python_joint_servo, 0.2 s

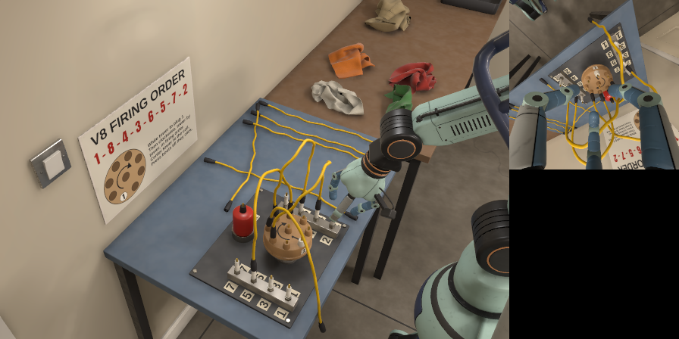R joints -18 -20 137 -10 39 -4, 306 76 1115, 32 3 -95, 84 46 29, 49, tips 0 -33 146, 28 16 146, -28 16 146. Torso joints 292. Base. Camera 111 792 1904, 37 -63 -69, -86 -52 1
arm.servo_j([-0.307, -0.356, 2.394, -0.167, 0.680, -0.066])
arm.gripper.move(0.049)
arm.move_thumb(0.000, -0.033, 0.146)
arm.move_index(0.028, 0.016, 0.146)
arm.move_middle(-0.028, 0.016, 0.146)
torso.move(0.292)
base.move(0.000, 0.000, 0.000)

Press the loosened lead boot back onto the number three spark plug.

arm.servo_j([-0.429, -0.289, 2.370, -0.226, 0.723, -0.167])
arm.gripper.move(0.050)
arm.move_index(0.029, 0.016, 0.146)
arm.move_middle(-0.029, 0.017, 0.146)
